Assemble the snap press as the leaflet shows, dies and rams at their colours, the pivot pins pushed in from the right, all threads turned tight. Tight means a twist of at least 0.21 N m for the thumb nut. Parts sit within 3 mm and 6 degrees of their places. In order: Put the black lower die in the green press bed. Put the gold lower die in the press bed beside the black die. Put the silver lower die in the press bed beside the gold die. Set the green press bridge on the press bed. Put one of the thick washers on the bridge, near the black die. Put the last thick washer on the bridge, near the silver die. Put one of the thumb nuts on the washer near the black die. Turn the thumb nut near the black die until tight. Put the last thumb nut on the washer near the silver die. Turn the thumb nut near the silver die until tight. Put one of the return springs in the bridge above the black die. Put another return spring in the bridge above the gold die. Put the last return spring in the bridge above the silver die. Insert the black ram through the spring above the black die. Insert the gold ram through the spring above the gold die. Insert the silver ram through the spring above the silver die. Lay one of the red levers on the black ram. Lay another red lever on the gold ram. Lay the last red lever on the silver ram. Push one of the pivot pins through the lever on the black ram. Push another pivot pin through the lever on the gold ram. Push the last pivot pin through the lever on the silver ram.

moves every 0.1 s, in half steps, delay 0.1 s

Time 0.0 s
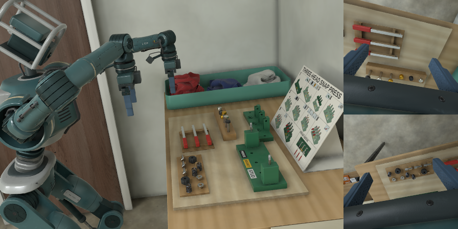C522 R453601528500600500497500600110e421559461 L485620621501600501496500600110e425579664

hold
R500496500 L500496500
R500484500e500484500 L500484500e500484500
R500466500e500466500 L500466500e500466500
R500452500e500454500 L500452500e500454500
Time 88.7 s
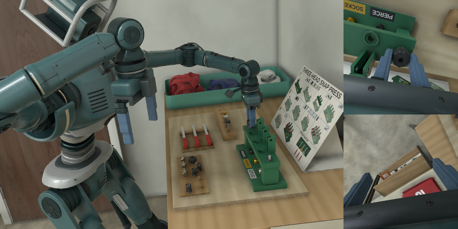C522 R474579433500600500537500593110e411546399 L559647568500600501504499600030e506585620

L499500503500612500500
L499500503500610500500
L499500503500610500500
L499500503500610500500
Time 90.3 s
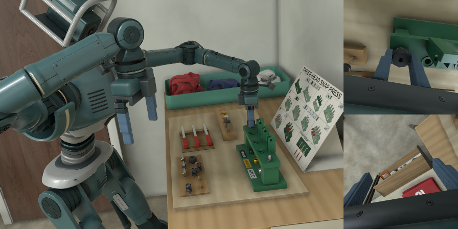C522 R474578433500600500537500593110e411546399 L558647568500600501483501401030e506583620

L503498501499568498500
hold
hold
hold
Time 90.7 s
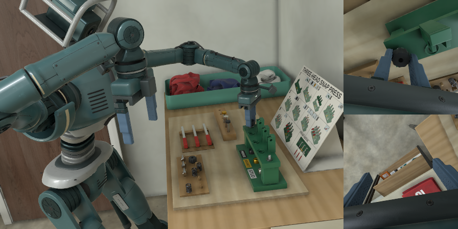C522 R474578433500600500537500593110e411546399 L558647568500600501446501416030e506583620

L503498501499500498511
hold
hold
hold
L500500500500474500500e502490499
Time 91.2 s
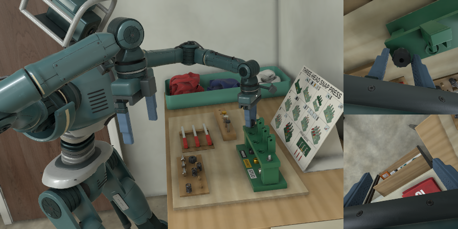C522 R474578433500600500537500593110e411546399 L559647568500600501446501416041e506583620

L500500500500432500500
L500500500500402500500
L498502501500388500500
L499500498500388500500
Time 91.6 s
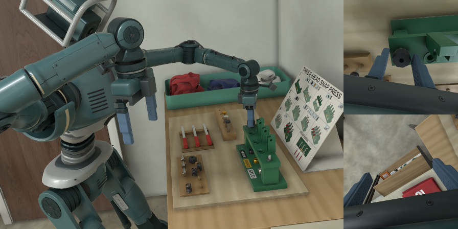C522 R474578433500600500537500593110e411546399 L559647568500600501485501401041e506582620

L500500500500388500500
L500500500500390500500
L500500500500390500500e500498500
L500500500498390501500
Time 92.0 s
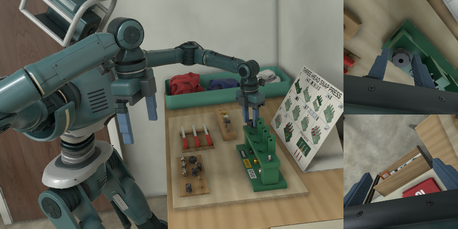C522 R474578433500600500537500593110e411546399 L559647568501600501562500422041e506584620

L500500500498388501500
L500502500501388502500
L500500500501388502500e503500497
L500500500500390500500
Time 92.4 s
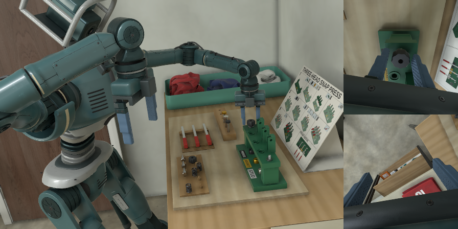C522 R474578433500600500537500593110e411546399 L559647568500600501600500502041e506584620

L500498500500390500500
L500498500500388500500
L500500500500388500500e500500500
L500502500500388500500
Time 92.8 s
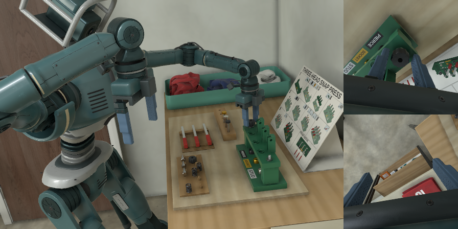C522 R474578433500600500537500593110e411546399 L559647568500600501567499574041e505584620

L500500500500390500500
L500500500500388500500
L500500500500390500500e500498500
L500500500500390500500
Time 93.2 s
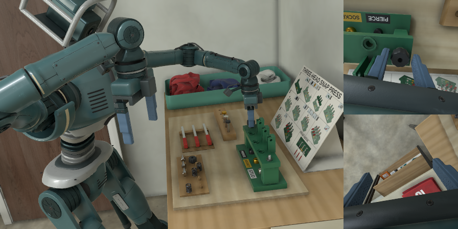C522 R474578433500600500537500593110e411546399 L559647568500600501491499600041e505585620

L500500500500390500500
L500500500498388501500
L500500500500390500500
L500500500500390500500e502498499
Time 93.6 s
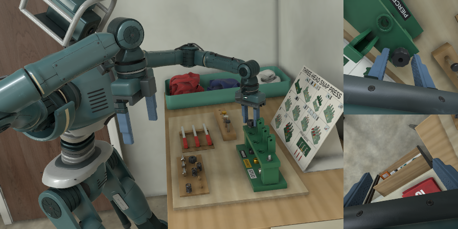C522 R474578433500600500537500593110e411546399 L559647568500600501421500562041e505586620

L500500500500390500500
L501500502500388500500
L500500500500390500500
L500500500500414500500
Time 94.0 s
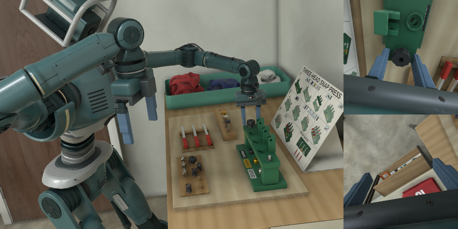C522 R474578433500600500537500593110e411546399 L559647568500600501400500496041e505586620

L500500500500456500500
hold
hold
L500500500500500500460
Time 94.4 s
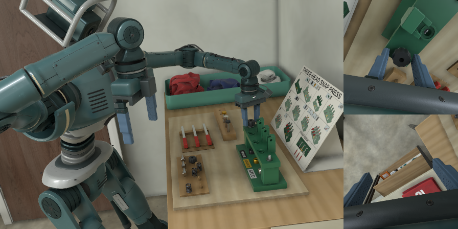C522 R474578433500600500537500593110e411546399 L559647568500600501410501457041e505587620

hold
hold
L500500500
hold
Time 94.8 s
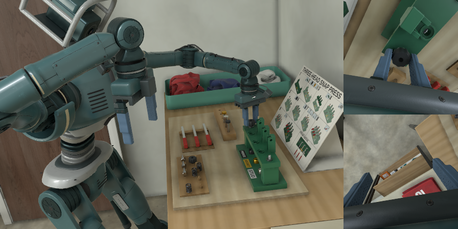C522 R473578433500600500537500593110e411546399 L559647568500600501410500457031e505587620

hold
L502500499499524498500
L502500499499568498500e499492503
L502500499500600500500
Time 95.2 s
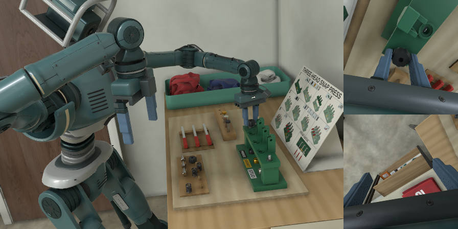C522 R474578433500600500537500593110e411546399 L559647568500600501405500469031e505587620

L500500500500610500500
L500500500499612498500
L500500500499612498500e501492502
L500500500500612500500
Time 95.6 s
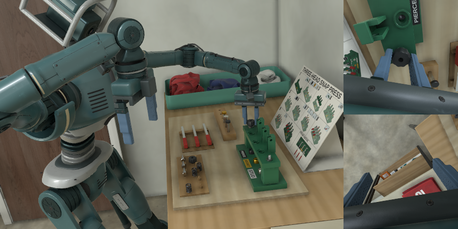C522 R474579433500600500537500593110e411546399 L559647568500600501412500547031e505586620

L500500500500612500500
L500500500499612498500
L498500501500610500500
L498498501500612500500
